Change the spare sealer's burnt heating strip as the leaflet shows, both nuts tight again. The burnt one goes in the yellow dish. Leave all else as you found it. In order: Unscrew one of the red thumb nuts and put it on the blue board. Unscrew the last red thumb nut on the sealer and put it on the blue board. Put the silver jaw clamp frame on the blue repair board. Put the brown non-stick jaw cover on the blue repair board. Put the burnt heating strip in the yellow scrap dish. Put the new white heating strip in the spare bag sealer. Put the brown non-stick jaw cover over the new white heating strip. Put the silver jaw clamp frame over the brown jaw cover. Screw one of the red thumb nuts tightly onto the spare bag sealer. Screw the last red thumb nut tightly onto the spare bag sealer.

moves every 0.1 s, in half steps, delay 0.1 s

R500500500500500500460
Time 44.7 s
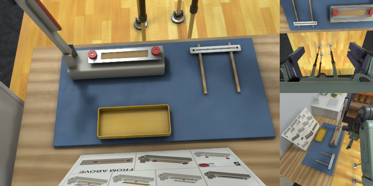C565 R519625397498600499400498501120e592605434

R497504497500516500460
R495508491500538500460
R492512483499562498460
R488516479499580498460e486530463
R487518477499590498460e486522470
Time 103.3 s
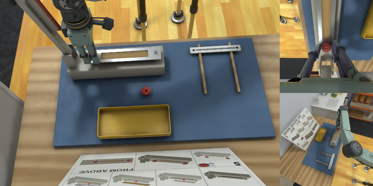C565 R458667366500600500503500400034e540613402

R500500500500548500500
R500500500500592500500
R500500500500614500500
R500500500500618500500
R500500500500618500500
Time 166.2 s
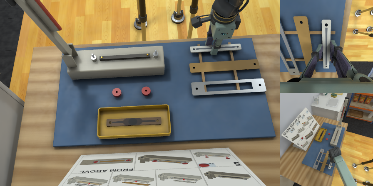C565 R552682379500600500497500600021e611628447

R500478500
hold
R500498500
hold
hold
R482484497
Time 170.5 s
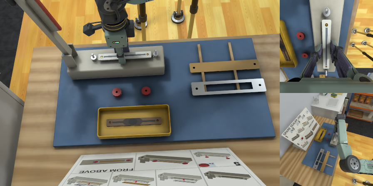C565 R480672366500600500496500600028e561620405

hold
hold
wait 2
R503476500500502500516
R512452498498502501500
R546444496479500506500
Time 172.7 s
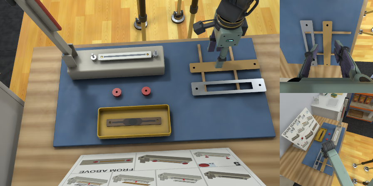C565 R551673363500600498496502600048e604627436

R501512502
hold
hold
hold
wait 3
R500518500
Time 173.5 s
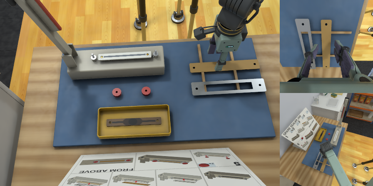C565 R551675363500600500497500600048e604629435

R497536500
R497544500
R500538500
R502526499
R500514500
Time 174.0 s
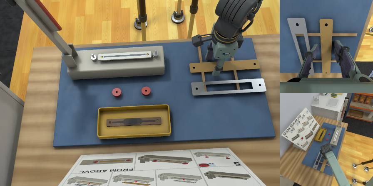C565 R551684363500600500497500600048e605633434

hold
R500502500
hold
hold
R500500500500498500480
hold
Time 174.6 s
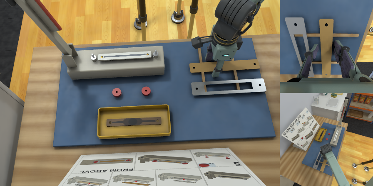C565 R551685363500600500496500600048e605634434

R500500500500500500500
hold
hold
hold
hold
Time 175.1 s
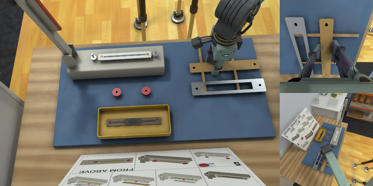C565 R551685363500600500496500600033e605634434

R500500500500500500493
R500496500500500500504
R500482500
R500466500
R500462500
R500472500
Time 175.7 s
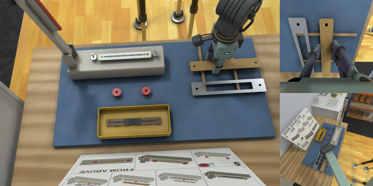C565 R551681363500600500496500600033e605632435

R500486500
hold
hold
hold
R496474501
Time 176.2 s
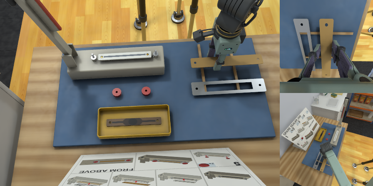C565 R551678363500600500496500600033e604630435

R488446502
R466432502
R438436503
R410460503
R394486503
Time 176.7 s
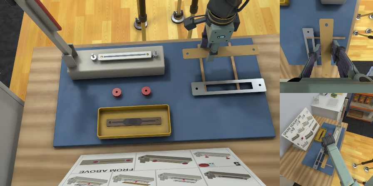C565 R542664363500600500496500600033e600623432

R387500503
R386500505
R386498505
R386498505
R387500503
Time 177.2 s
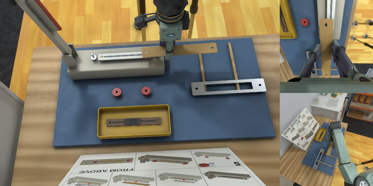C565 R511663365500600500496500600033e584619418

R387500503
R388500505
R388498505
R407500503
R427502502
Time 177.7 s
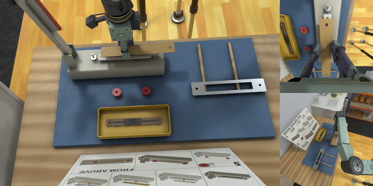C565 R482663366500600501496499600033e563616407

R457508501
R484512500
R497510500
hold
hold
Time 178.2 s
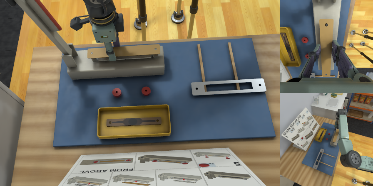C565 R474665366500600500496500600033e555617404

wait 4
R500504500500502500500
R501508502
R501512502
R500510500
R500506500
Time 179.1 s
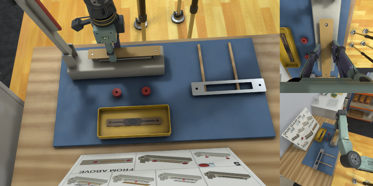C565 R474667366500600500497500600033e555617404

hold
R500500500
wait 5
R500508500
R500514500
R500518500
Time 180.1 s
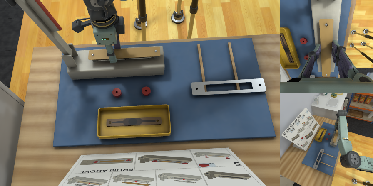C565 R474668366500600500497500600033e555618403

R500516500
hold
R500502500
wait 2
R500500500500500500515
R500500500500500500511
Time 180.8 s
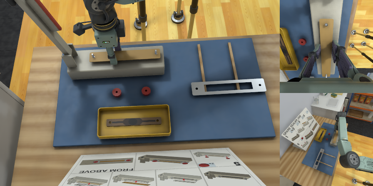C565 R474671366500600500497500600033e556619403

hold
hold
hold
hold
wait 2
R502476499500500500514
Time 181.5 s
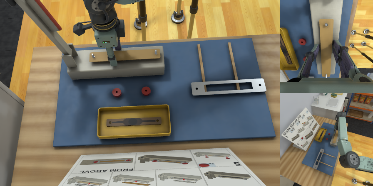C565 R474671366500600500497500600044e556619403

R510454497496500501500
R543448486479500506500
R578456476463500512500e605498544
R599464470454500513500e624524552
R602470467450500512500e623524563
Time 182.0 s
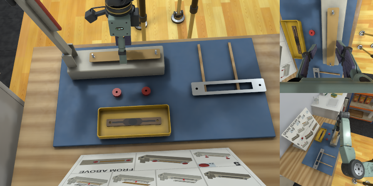C565 R485660363494598481496518598058e566616408

R602476467454498506500e609514572
R604478470459498500500e596512575
R604488470475498494500
R604496470490498490500
R604502470496496488500
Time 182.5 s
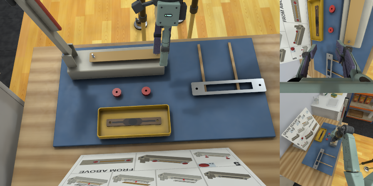C565 R513655354492586450495550587058e594621426

R606508472501496489500
R604522473518496488500
R598534475535498490500
R596544476546498494500
R587550481550498498500
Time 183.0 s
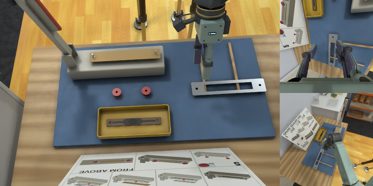C565 R540660347502593464498536593058e600623432

R564560487550500501500e471516457
R533564494545500505500e467518455
R513550500528498503500e478516469
R503528500e493510488
R500510500502500499500e498506494
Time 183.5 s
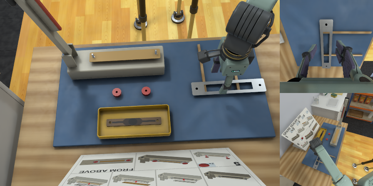C565 R552674344499600500497500600058e594628423

hold
hold
hold
hold
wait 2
R500518500
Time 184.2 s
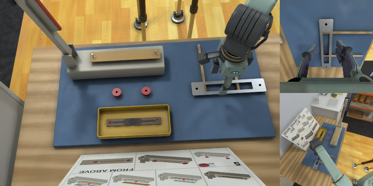C565 R552675344500600500497500600058e594629423

R498536501
R500544500
R500536500
R500526500
R500516500
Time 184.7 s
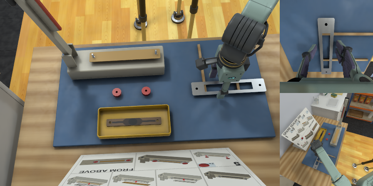C565 R552683344500600500497500600058e595632423

R500508500
hold
hold
R500500500500500500480
hold
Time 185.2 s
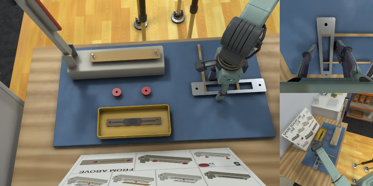C565 R552685344500600500497500600058e595633423

hold
hold
hold
hold
R500496500500500500493
